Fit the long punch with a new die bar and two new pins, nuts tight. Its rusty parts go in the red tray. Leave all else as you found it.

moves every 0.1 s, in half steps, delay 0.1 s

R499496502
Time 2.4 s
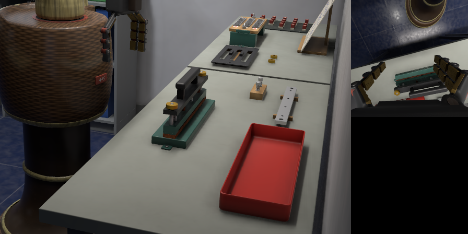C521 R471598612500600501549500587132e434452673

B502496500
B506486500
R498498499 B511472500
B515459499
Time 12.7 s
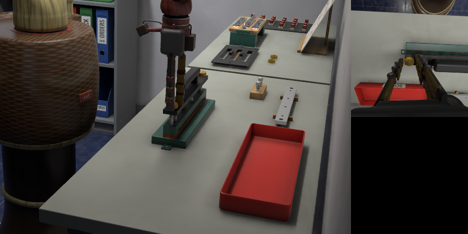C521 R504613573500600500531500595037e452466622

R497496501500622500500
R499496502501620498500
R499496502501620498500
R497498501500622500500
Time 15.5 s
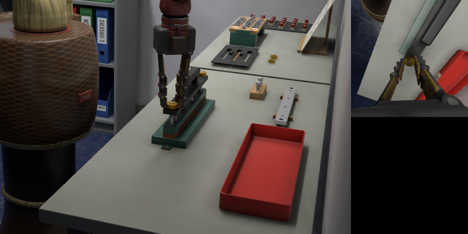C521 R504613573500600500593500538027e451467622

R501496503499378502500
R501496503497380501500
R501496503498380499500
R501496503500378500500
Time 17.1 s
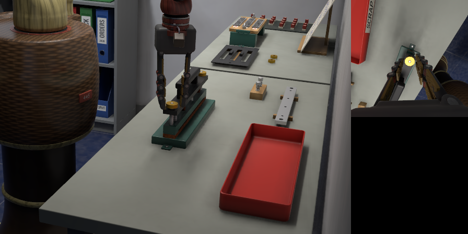C521 R504613573500600500401500486037e451467622

hold
hold
hold
R499496502498550499500
R499496502498600499500
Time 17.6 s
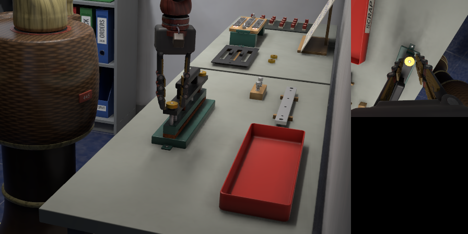C521 R504613573500600500401500490037e451467622

R497496501500620500500
R498498499501620498500
R498498499501622498500
R497498501501622498500
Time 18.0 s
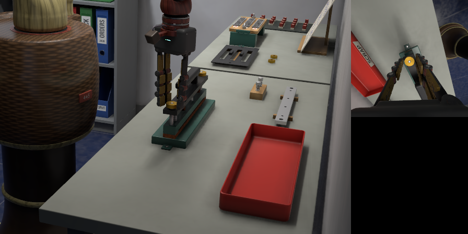C521 R504613573500600500428500570037e451467623

R499496502500622500500
R499496502500620500500
R499496502501620498500
R497498501501622498500
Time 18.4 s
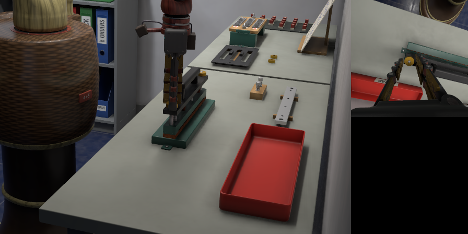C521 R504613573500600500509501600037e452467623

R497496501501622498500
R497496501500622500500
R497496501500620500500
R497498501501620498500
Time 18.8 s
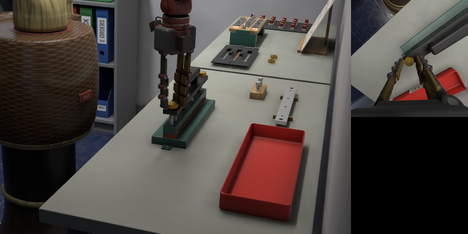C521 R504613573499600499584501555037e451467623

R497498501501622498500
R497498501501622498500
R499496502501620498500
R499496502501620498500
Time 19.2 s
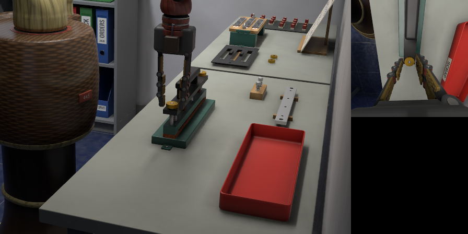C521 R504613573500600500595500469037e451467623

R497496501500622500500
R497498501500622500500
R499498502501620498500
R499498502501620498484
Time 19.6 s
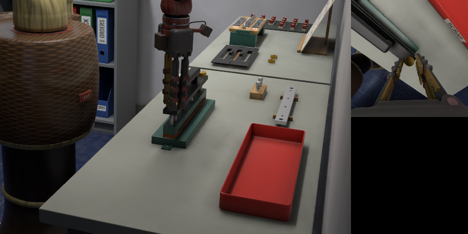C521 R504613573500600500536500407037e451467623

R497496501501622498500
R497496501500614500500
R497496501500572500500
R499496502500518500500
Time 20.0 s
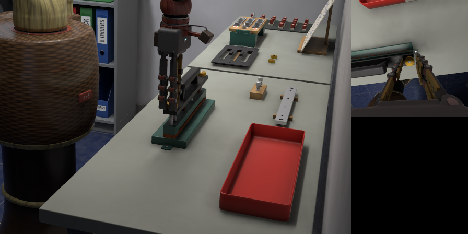C521 R504613573500600500455500411037e451467623

R499498502500454500500
R499498502500406500500
R497498501498384499500
R497498501498380499500
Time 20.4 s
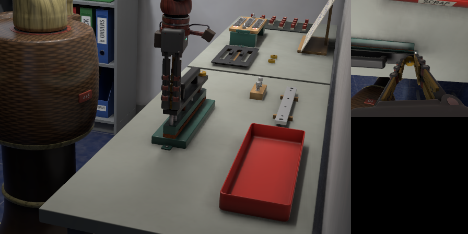C521 R504613573500600500495500400027e451467623

R500498500499380502492
R500498500499380502500
R500496500500380500500
R500496500500378500500
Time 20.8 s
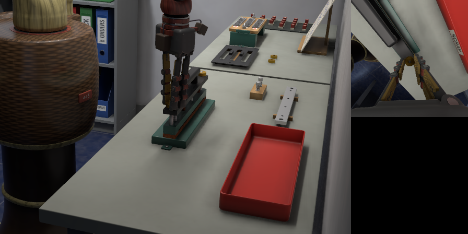C521 R504613573500600500574500432027e451467623

R500496500500378500500
R499496502500380500500
R499496502499380502500
R501496503497380501500
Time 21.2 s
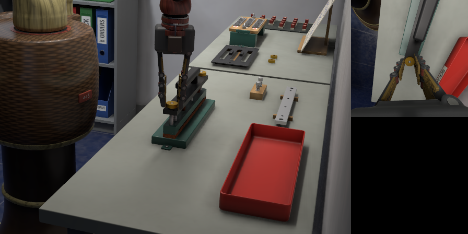C521 R504612573500600500599500515027e451467623

R501496503500380500500
R501496503499380502500
R501496503499380502500
R499496502500378500500
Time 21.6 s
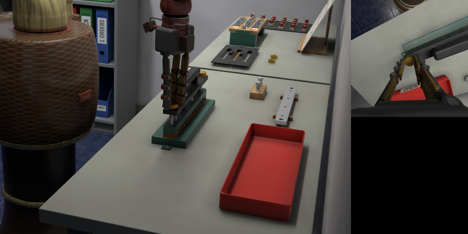C521 R504612572500600500551500586027e451467623

R499496504500378500500
R499496504498380499500
R499496504499380502500
R499496504499380502500
